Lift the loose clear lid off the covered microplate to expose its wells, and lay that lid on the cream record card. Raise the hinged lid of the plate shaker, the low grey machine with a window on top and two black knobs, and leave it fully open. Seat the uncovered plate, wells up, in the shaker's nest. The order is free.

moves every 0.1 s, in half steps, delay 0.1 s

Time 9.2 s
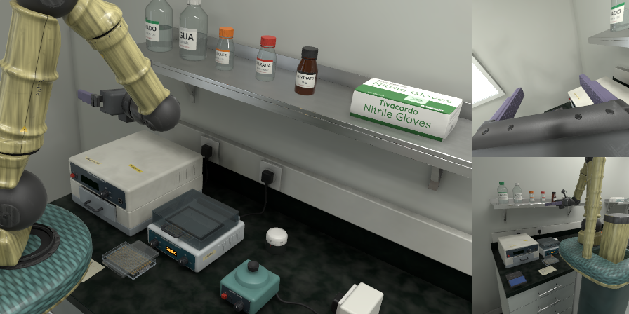C528 R426601512432511572573511567110e427533442

hold
R500494500
R500482500e500484500
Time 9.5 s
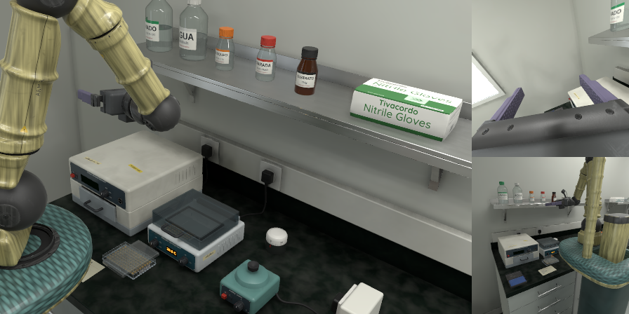C528 R426601512432511572573511567110e426533442

R500468500e502466500
R500456498e498456499
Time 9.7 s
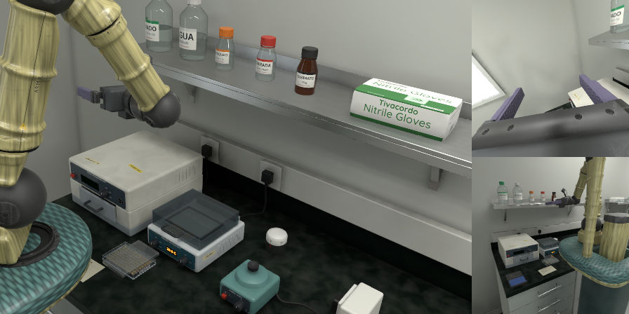C528 R426597513432511572573511567110e426530442

R500448498e491456498
R500450500e494456500
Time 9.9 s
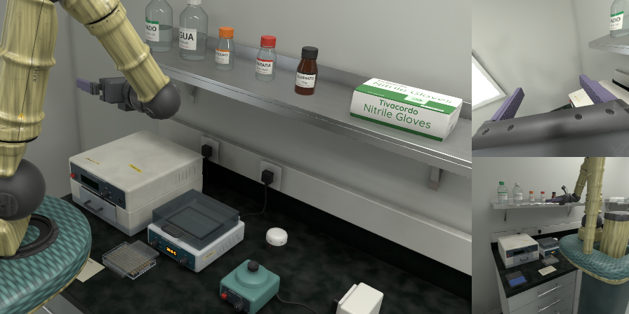C528 R426593512432511572573511567110e426527442

R500456500e498458500
R500460500e500460500
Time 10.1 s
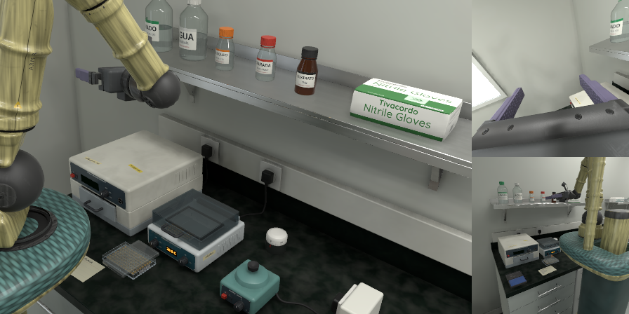C528 R426586512432511572573510567110e425520441

R500462500e502462500
R500462500e504462501
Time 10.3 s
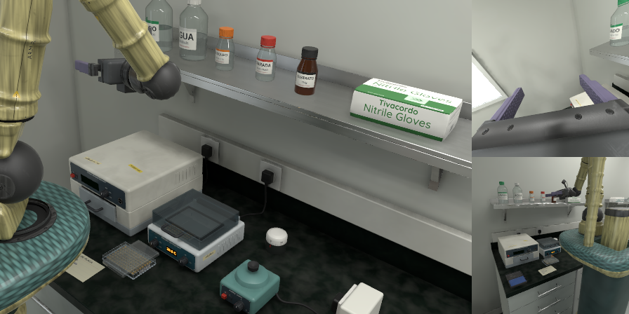C528 R426583512432511572573511567110e425518441

R500466500e509462502
R500478500e513468503
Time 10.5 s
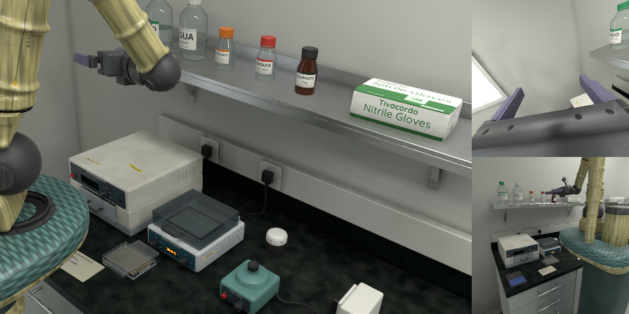C528 R426578512432511572573511567110e425512441

hold
hold
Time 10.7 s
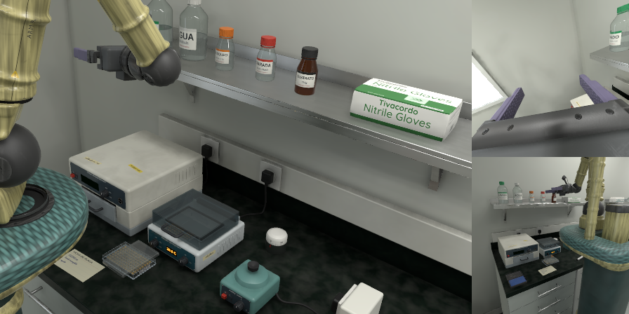C528 R426577512432511572573511567110e426510442

hold
hold
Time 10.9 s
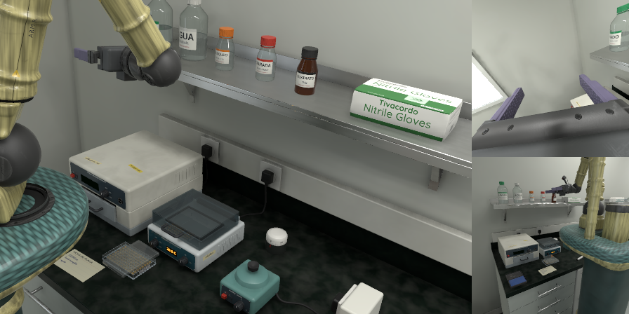C528 R426577512432511572573511567110e427510442

hold
R502522500496504499500
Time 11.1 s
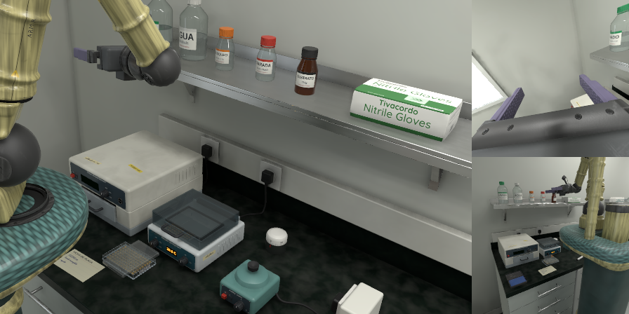C528 R426577512432511572573511567110e427510442

R504550501489510499500
R513578503483518498500
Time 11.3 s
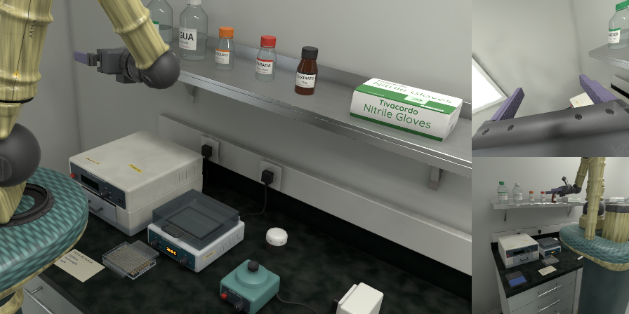C528 R427581513434513574575512565110e427510442

R522596507479524497500
R537600515474526496500
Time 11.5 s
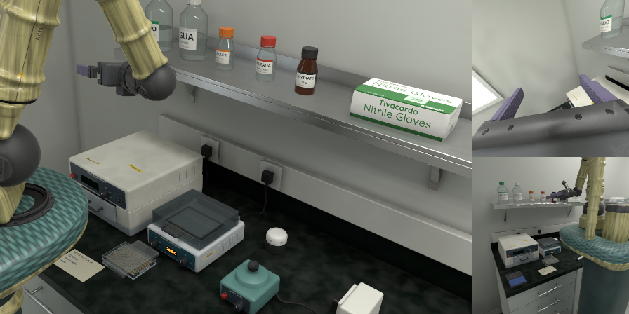C528 R428590513440519577580515558110e432511443

R549600523472526497500
R554596525472528497500
